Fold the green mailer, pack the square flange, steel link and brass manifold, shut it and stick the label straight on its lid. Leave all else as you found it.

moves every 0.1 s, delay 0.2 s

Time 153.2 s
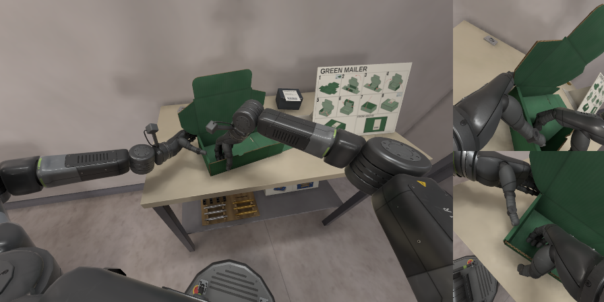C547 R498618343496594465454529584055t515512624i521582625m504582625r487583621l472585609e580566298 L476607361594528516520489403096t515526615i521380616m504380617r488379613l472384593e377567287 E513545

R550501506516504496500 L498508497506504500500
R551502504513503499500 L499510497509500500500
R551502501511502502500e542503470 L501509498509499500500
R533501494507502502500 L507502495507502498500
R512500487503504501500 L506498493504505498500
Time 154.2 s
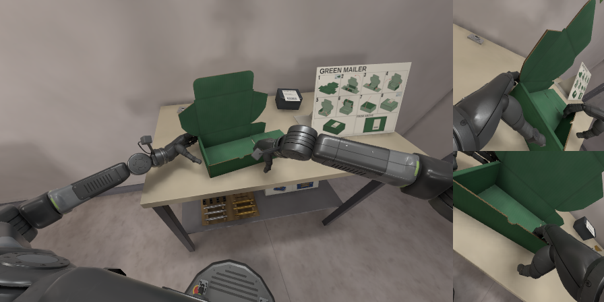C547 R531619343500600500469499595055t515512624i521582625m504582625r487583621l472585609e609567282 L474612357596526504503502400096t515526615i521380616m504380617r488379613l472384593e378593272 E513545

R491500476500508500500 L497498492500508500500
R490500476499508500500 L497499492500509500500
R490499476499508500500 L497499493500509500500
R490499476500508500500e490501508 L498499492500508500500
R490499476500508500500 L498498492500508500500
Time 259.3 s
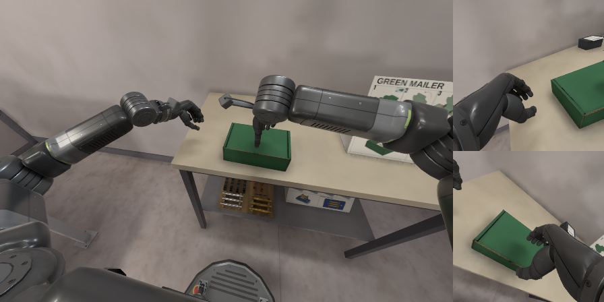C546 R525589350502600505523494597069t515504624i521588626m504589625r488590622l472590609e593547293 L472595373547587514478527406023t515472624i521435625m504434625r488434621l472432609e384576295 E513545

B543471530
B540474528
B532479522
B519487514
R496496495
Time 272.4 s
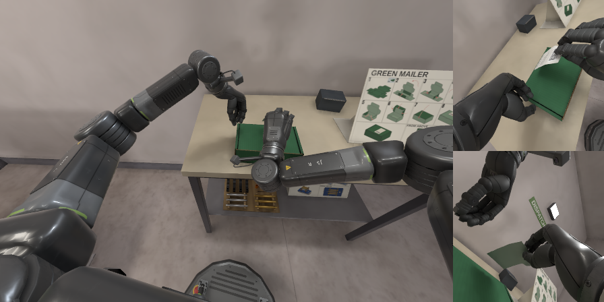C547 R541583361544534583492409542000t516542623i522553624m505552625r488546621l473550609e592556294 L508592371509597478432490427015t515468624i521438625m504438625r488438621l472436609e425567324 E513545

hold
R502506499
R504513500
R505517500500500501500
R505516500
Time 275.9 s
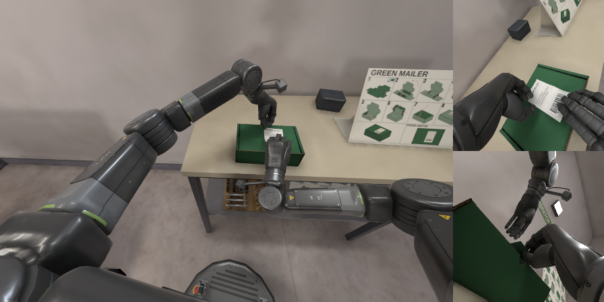C547 R543604356538535585491409541000t515542623i520553624m503551624r488546620l473550609e598582284 L537598374508597478432490427015t515468624i521438625m504438625r488438621l472436609e451568326 E513545

R500484505497500500500 L475497500
R499485505498500500500 L484498500
R499485505e501489503
R500485505e501488503
R501485504 L500498499
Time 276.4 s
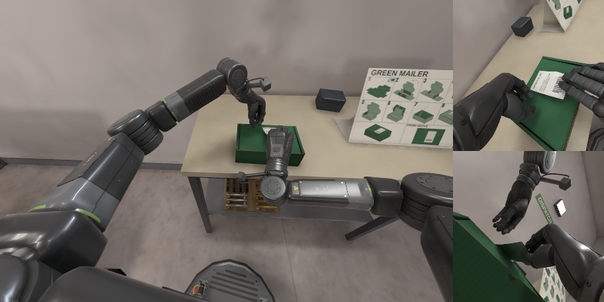C547 R544597358539539584491411546000t515542623i520553624m504551625r488547620l473550609e600578285 L527597374509597478432490427015t515468624i521438625m504438625r488438621l472436609e442568326 E513545

R501485504501500500500
R500485503502500500500
R499485502503500500500
R500486501504500500500 L500499499
R500490501
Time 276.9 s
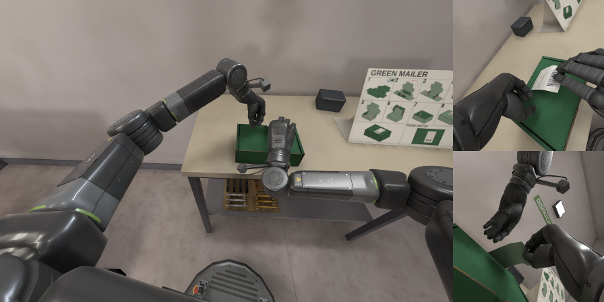C547 R544590361539538584491411544000t515542623i520553624m504551625r488547620l473550609e601574286 L526597374509597478432490427015t515468624i521438625m504438625r488438621l472436609e442568326 E513545

R500496500502500499500
hold
hold
hold
L495501483
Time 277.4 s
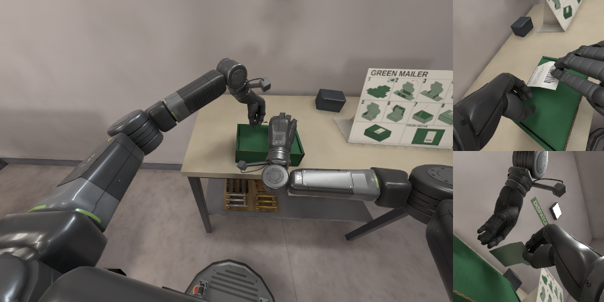C547 R544587362539534586490409541000t515542623i520553624m504551625r488547620l473550609e601573286 L526598374509597478432490427015t515468624i521438625m504438625r488438621l472436609e442568326 E513545

L491503467
L489509463
L492514470
L495515483
L499512493
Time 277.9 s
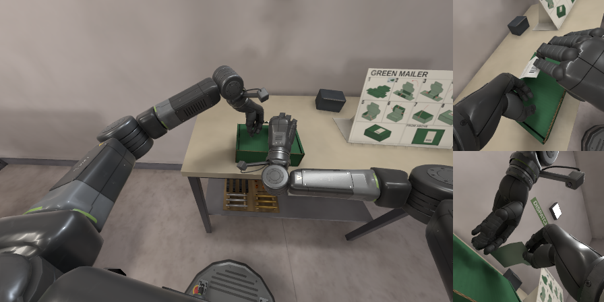C547 R544587362539534586490409541000t515542623i520553624m504551625r488547620l473550609e601573286 L523600363509597479432490427015t515468624i521438625m504438625r488438621l472436609e434572325 E513545

Rt499513495 L500510499
L500509499
L500505499
Lr500500501
Lr500499501
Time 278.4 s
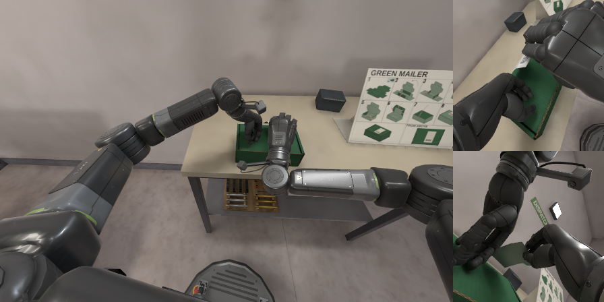C547 R544587362539534586490409541000t515542623i520553624m504551625r488547620l473550609e600573286 L523606360509597479432490427014t515468624i521438625m504439625r488438621l472436609e431576323 E513545

hold
Lm500498501
R500502498500499500500
R499510497500498500500e501502499 Lr500498502
R499515496
R499516495500499500500 Lm500497501r499498502
R499516493
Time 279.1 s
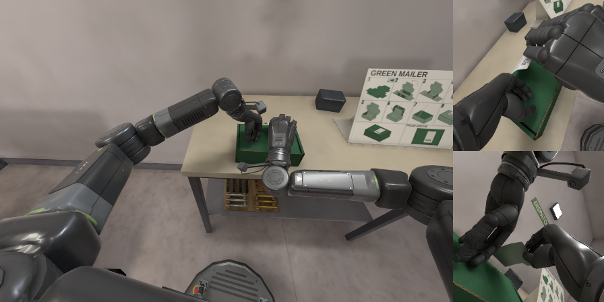C547 R544589361538534586489409541000t515542623i520553624m504551625r488547620l473550609e601573286 L523606361509597479432491427014t515468624i521438625m504439625r488439621l472436609e431576324 E513545

R499515491 Lr499497501
R499515491 Lm499498501
R499515492e498507499
R499515493e497507500 Lr500497501
R499515494m501493496e497508499
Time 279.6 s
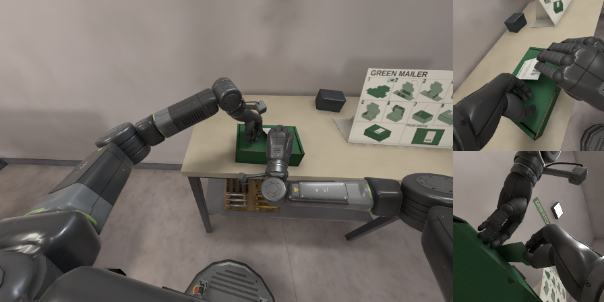C547 R543598358537534587489409541000t515542623i520553624m504551625r488547620l473550609e600578285 L523606361509597479432491427015t515468624i521438625m504438625r487439621l472436609e431576324 E513545

R499513495 Lr500496501
R500506498 Lm500499501
R500501499
Lr500496502
hold
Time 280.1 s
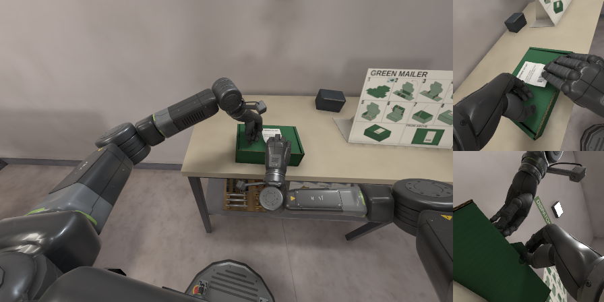C547 R543605356537534586489409541000t515542623i520553624m504551625r488547620l473550609e599582284 L523606361509597479432491427015t515468624i521438625m504438625r487438621l472436609e432576324 E513545

R500498500
R500493501498500501500
R500486503497500501500 Lm500499501
R501483505497500500500
R501484506498500500500
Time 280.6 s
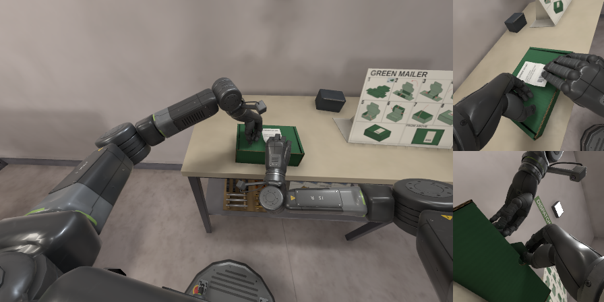C547 R543604356537535586489410541000t515542623i520553624m504551625r488547620l473550609e599581284 L523606361509597479432491427015t515468624i521438625m504438625r488438622l472436609e432576324 E513545

R500484505e502489503
R500484505e501489503 Lm500499501r499495501
R500483506e500490503
R501484505501500500500e500492502
R500485504503503499500
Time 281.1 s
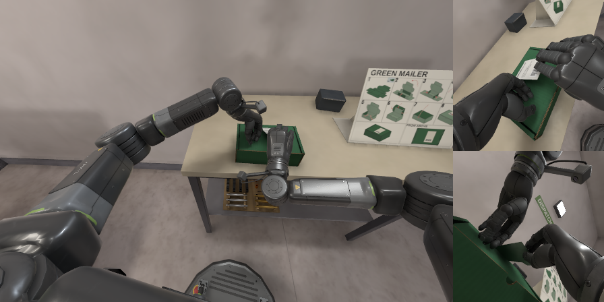C547 R543596359537538585490411544000t515542623i520553624m504551625r488547620l473550609e601576285 L523606361509597479432491427015t515468624i521438625m504438625r488438622l472436609e432576324 E513545

R499487502504505499500
R499492501503504500500 Lr500496502
R500496499
hold
hold
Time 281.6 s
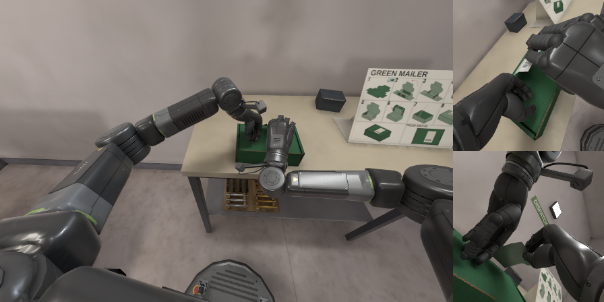C547 R543589361541534585491409541000t515542623i520553624m504551625r488547620l473550609e599574287 L523606361509597479432491427015t515468624i521438625m504438625r487437621l472436609e432576324 E513545

hold
R500503499
R499508498 Lm500500501
R499512497
R499514496
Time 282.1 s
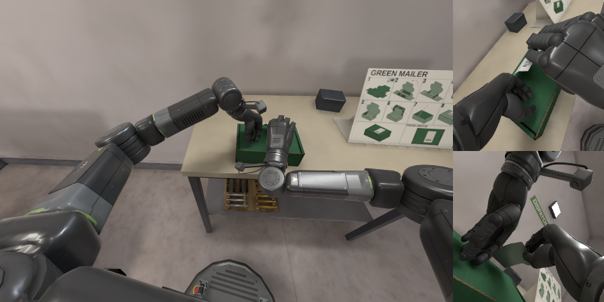C547 R543590361541534585492409541000t515542623i520553624m504551625r488547620l473550609e599574287 L523605361509597479432491427015t515468624i521438625m504438626r488437622l472436609e432576324 E513545

R500515493e498506499
R499515491
R499514491 Lm500499500
R499515492 Lr499496501
R500515494
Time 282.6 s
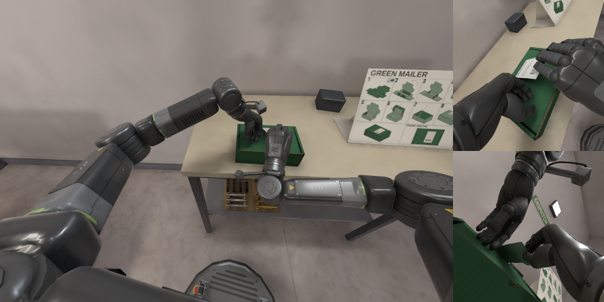C547 R543597359541534585492409541000t515542623i520553624m504551625r488547620l473550609e598578287 L523606361509597479432491427015t515468624i521438625m504438626r488438622l472436609e432576324 E513545

R500514495
R500509497
hold
hold
L503490501
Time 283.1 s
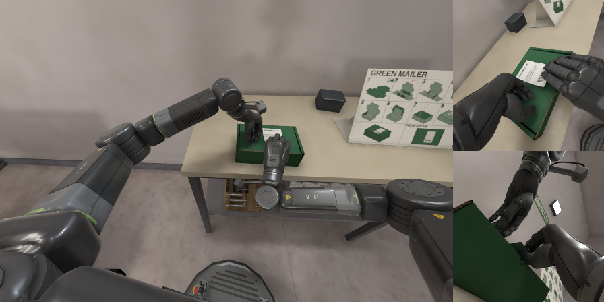C547 R543605356541534585492409541000t515542623i520553624m504551625r488547620l473550609e597583285 L523606361509597479432491427015t515468624i521438625m504438625r487437621l472436609e432576324 E513545

L509478505m499500500
L521477512r501500500
L530489517r501503499
L535497519m501500500
L535500519r500502499
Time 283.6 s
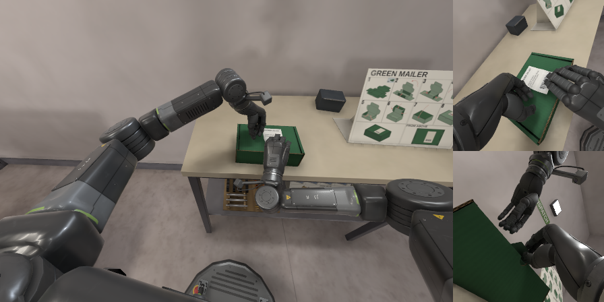C547 R543605356541534584492409541000t514542623i520553624m504551625r488548620l473550609e597583285 L527600363509597478432490427015t515468624i521438625m503438625r487434623l472436609e437572325 E513545

L534507515e540492499
L531513509
L519513504
L507510501
L499507500
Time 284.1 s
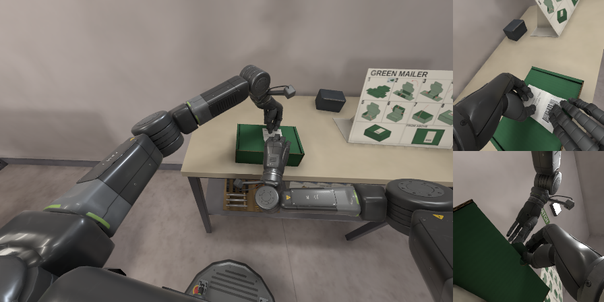C547 R543605356541534585492409541000t515542623i520553624m504551625r488548620l473550609e597583285 L544602372508597478432489427015t515468624i521438625m504438625r488437621l472436609e457568325 E513545

L499507499
L499505499
hold
Lm499499501r500499501
Lr500498502
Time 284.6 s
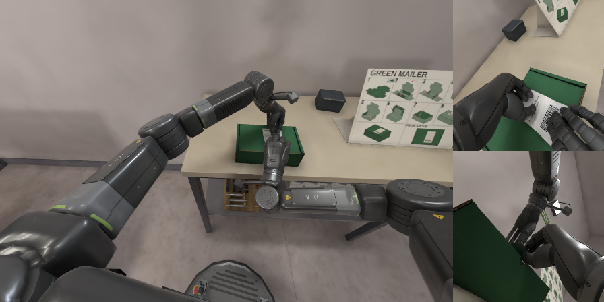C547 R543605356541534585492409541000t515542623i520552624m504551625r488547620l473550609e597583285 L547605373509597479432490427015t515468624i521438625m504439624r488439621l472436609e459570325 E513545

Lm499498501
Rt500507498i500495498m500497499
Rt501500500i500499500m500499500 Lr499497502
Rt500499500i500501500m500501500r500501500l500501500 Lm500497501
Rt500498500i500502500m500502500r500502500l500502500 Lm500497502
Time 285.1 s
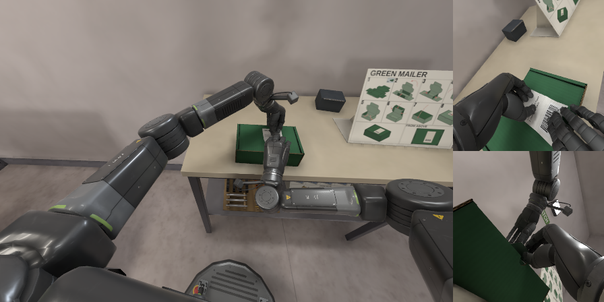C547 R543605356541534585492409541000t515541624i520553624m504551625r488548620l473550609e597583285 L547605373509597479432491427015t515468624i521438625m504439625r488439621l472436609e459570325 E513545

Rt500498500i500503500m500503500r500503500l500503500 Lr499496502
Rt500497500i500503500m500503500r500504500l500504500
Rt500491500i500507500m500509499r500508500l500511500
Rt500489501m500508500r500508500l500509500 Lr499495502
Rt500488501i501505501m500506500r499510501
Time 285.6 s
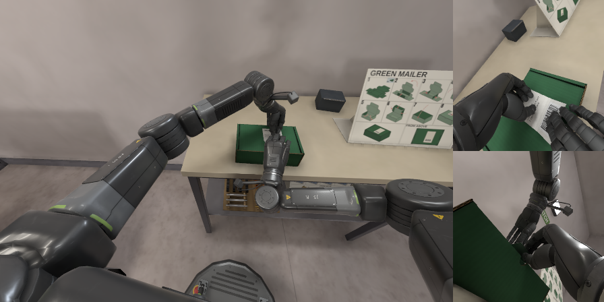C547 R543605356541534585492409541001t515539624i520556625m504555626r488551620l473554609e597583285 L547605373509597479432491427015t515468624i521438625m504439625r487439621l472436609e459570325 E513545

Rt500488501l499505500 Lm501497501
Rt500488501
Rt500488501 Lr500494501
Rt500488502r500501500
R500503498t500487502
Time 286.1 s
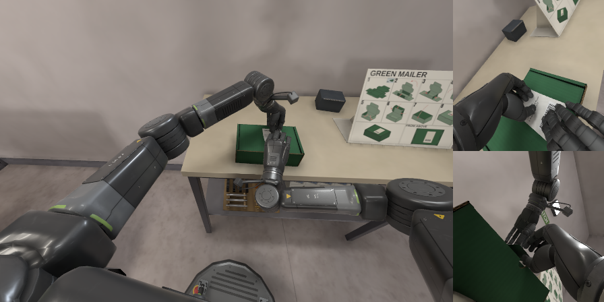C547 R543604356541534585492409541014t515534623i521563625m504563625r487563621l472565609e597583286 L547605373509597479432491427015t515468624i521438625m504438625r487439622l472436609e460570325 E513545

R500502499 Lm499497502r499494502
Rt501487502
R500501500
Rt501488502
R500501500
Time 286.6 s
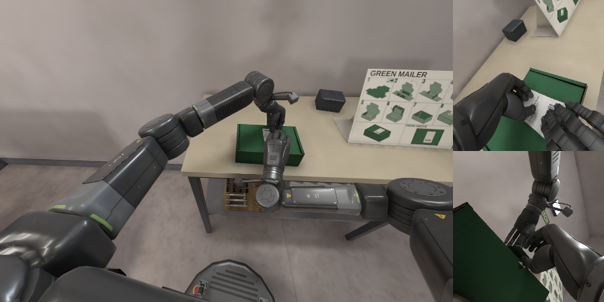C547 R543603357541535585492409541017t515531624i521563625m504563625r487564621l472566609e597583286 L547605373509597479432491427015t515468624i521438625m504438625r487438621l472436609e460570325 E513545

R500501500
R500500500 Lr500495502
R499500500t501493501
R499500498t501495500
R499500494e500498501
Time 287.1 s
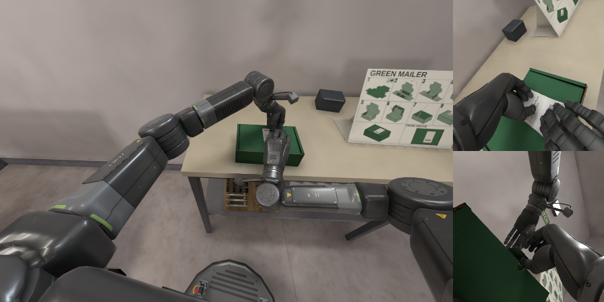C547 R543603357541535585492409541022t515526625i521563625m504563625r487564621l472566609e597582286 L547605373509597479432491427015t515468624i521438625m504438625r487438621l472436609e460570325 E513545

R499500491t501498500e501500500
R498500490e502505497 Lr500494503
R498500489t500498500e503509495
R499500490t500498500e503509494
R502497483t499500500e508513488 L499505498r499494502
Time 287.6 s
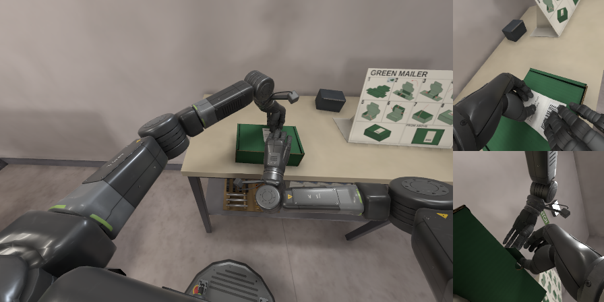C547 R542602354541534585492409541021t516526625i521563625m504563625r487564621l472566609e598582285 L547605373509597479432491427015t515468624i521438625m504438625r488438621l472436609e459570325 E513545

R508492471t499502500e517520476 L498504496
R519487465t500505500e527521465 L498504492
R532483470e535510461 L498504487
R540481476e539493462 L498505483m500500501r499497501
R542481478e538482464 L498505482m500501500r500499501
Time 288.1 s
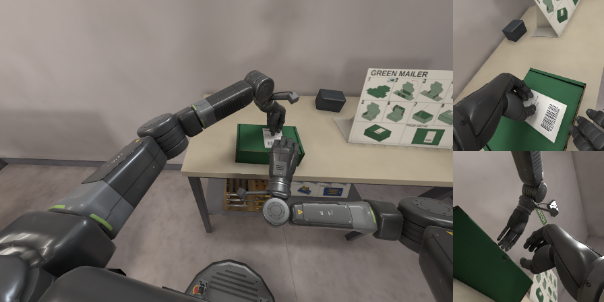C547 R546600343541535584492409541020t515527625i521563625m504563625r487564621l472566609e604590276 L546605372509598480432491427016t515468624i521438625m504436626r487435623l472436609e459570325 E513545

R541481479e536477462 L497505482r500501500
R541482479e534475459 L497505482
R532485483 L497505486m500501499r500502500
R516493491 L498505492r500502500
R503497498 Lr501502500
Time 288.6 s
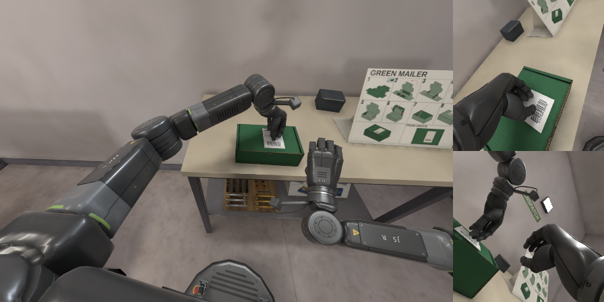C547 R567590332541534585492409541018t515530625i521563625m504563625r487564621l472566609e623582256 L546605364509598480432491427016t515468624i521438625m504437626r487434623l472436609e454572326 E513545

Lr501502500
Lr501502500
L498504497r500502500
Lr500502500
R498499499
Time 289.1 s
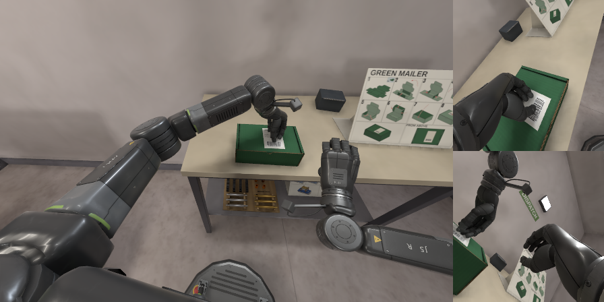C547 R571588330541534585492409541018t515530625i521563625m504563625r487564621l472566609e627579251 L546605363509598480432491427015t515468624i521438625m504438625r488437622l472436609e453572325 E513545

hold
hold
hold
L497503493m500500501
L497503487r499499501
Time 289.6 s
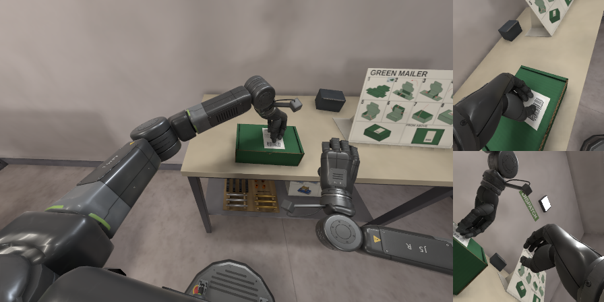C547 R571588330541534585492409541018t515530625i521563625m504563625r487564621l472566609e626579251 L546605363509597479432490427015t515468624i521438625m504438625r488439621l472436609e453572326 E513545

L497503484
L497503484
L497503485
L497503485m501499500r500498500
L497503484m501498500
